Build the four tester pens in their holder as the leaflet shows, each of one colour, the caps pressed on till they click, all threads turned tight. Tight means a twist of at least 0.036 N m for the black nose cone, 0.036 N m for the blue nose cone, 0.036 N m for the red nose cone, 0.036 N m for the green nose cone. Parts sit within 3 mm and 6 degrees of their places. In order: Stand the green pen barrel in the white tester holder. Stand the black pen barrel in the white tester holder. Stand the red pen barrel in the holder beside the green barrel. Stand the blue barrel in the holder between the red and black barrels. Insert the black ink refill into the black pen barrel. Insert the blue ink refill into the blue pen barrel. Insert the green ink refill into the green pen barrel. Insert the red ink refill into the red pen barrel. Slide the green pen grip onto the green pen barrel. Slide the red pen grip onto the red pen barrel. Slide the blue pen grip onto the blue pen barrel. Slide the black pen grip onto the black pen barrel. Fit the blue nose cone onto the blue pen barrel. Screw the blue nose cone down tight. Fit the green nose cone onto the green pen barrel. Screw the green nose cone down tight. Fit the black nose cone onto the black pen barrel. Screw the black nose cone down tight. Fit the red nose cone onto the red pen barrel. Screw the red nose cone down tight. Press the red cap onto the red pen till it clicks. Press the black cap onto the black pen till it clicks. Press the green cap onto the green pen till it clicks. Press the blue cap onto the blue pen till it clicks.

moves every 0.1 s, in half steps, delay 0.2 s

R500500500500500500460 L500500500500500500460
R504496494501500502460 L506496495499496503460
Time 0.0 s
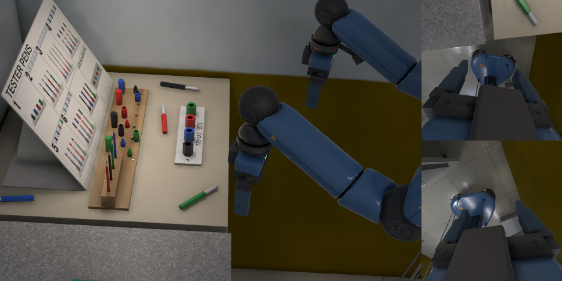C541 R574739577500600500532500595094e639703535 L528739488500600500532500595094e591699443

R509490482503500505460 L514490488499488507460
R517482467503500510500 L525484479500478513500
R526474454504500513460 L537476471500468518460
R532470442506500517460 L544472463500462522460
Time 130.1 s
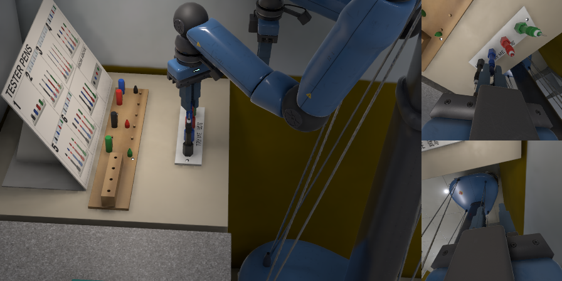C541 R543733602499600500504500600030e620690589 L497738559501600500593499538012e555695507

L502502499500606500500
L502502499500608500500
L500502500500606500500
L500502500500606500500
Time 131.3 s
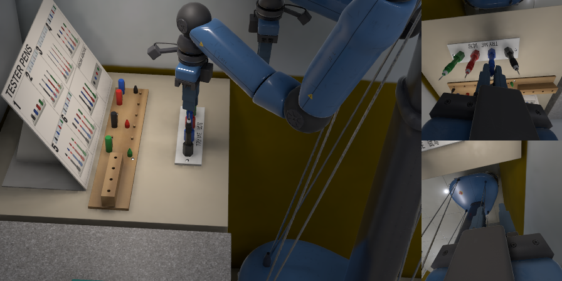C541 R543732602499600500504500600030e620690589 L497738560499600500457499410012e556695507

L500502500500500500500
hold
L499502498500498500510
L499502498500498500507
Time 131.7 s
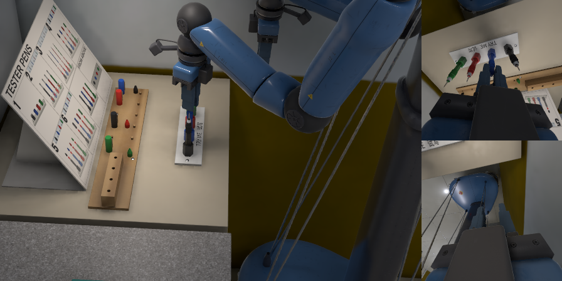C541 R543732602499600500504500600030e620690589 L497738560499600500453499412012e556695507

hold
hold
L500500500500492500500
L500498500500454500500
L500498500500414500500
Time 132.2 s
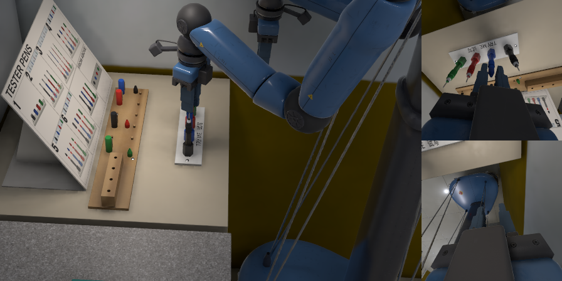C541 R542733602499600500504500600030e620690589 L497738559499600500454499411019e556695507

L500498500500396500500
L500498500500394500500
L500498500500394500500
L500500500500392500500
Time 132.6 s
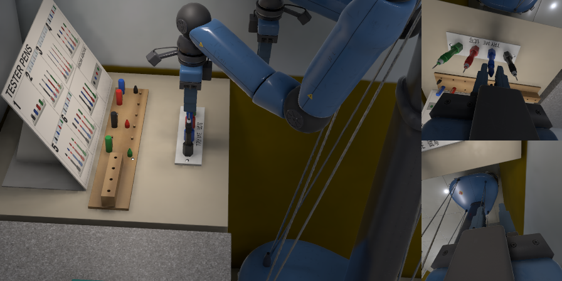C541 R542732602499600500504500600030e620690589 L497738559499600499517499401019e555695507

L500500500500392500500
L500498500500394500500
L500498500500394500500
L500500500499392498500
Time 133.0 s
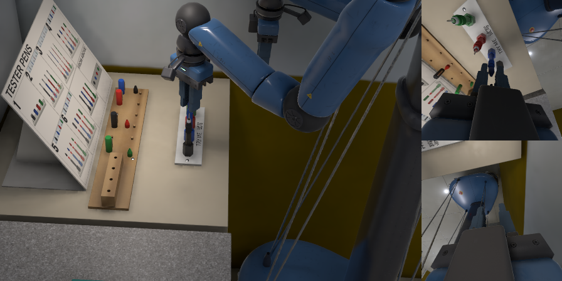C541 R542733602499600500504500600030e620690589 L497738559500600499584499446019e555695507

L500500500499392498500
L500500500500394500500
L502500499500394500500
L502500499500394500500
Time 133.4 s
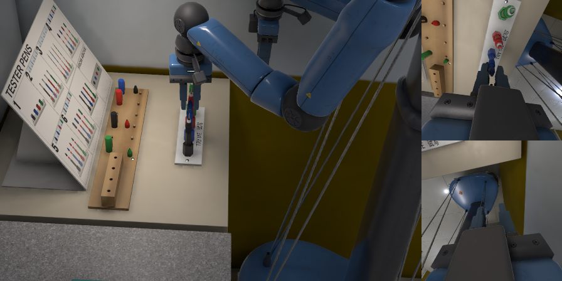C541 R542733602499600500504500600030e620690589 L497738559501600499599499515019e555695508

L500500500500394500500
L501498502500392500500
L501498502500392500500
L500500500500394500500
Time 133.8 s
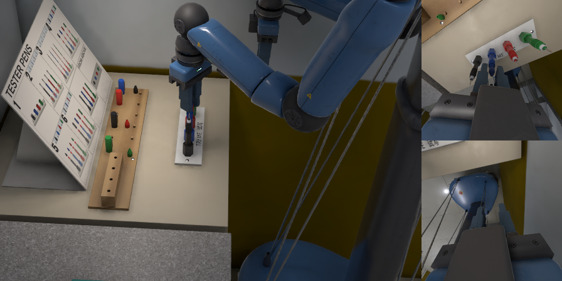C541 R542732602499600500504500600030e620690589 L497738559501600500547499588019e555695507

L500500500500394500500
L500500500500392500500
L500500500500394500500
L500500500501394502500
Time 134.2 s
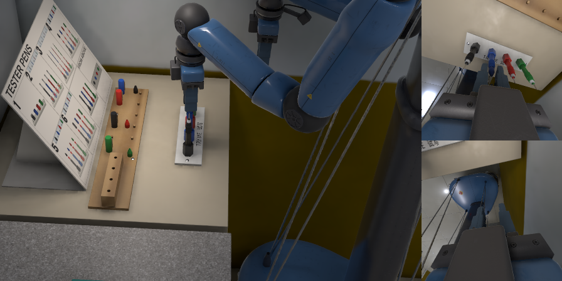C541 R542733603499600500504500600030e620690589 L497738560501600501477499597019e555695507

L500498500501394502500
L500498500500392500500
L500500500502392499500
L500500500500394500500
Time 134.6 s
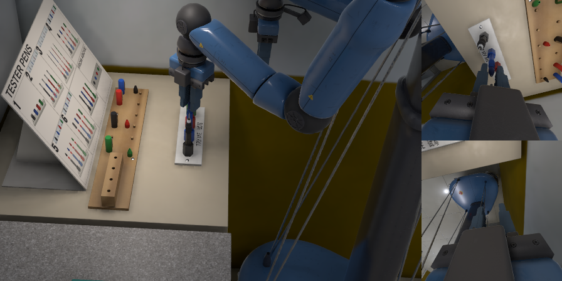C541 R542733602499600500504500600030e620690589 L497738560499600501408499540019e556695507

L500500500500394500500
L500500500500400500500
L499500498500438500500
hold
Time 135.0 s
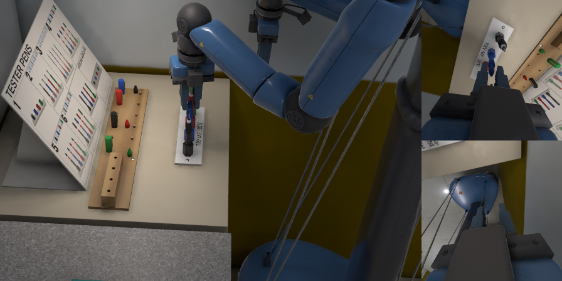C541 R542733602499600500504500600030e620690589 L497738560499600501409499460019e556695507

L500500500500498500500
hold
L500498500500500500496
L500498500
hold
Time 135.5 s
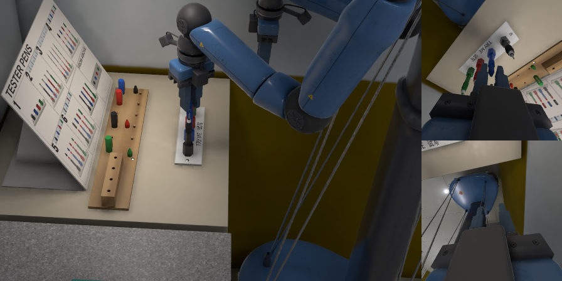C541 R542733602499600500504500600030e620690589 L497738560499600500417499444019e556695507

hold
hold
L500500500500500500496
hold
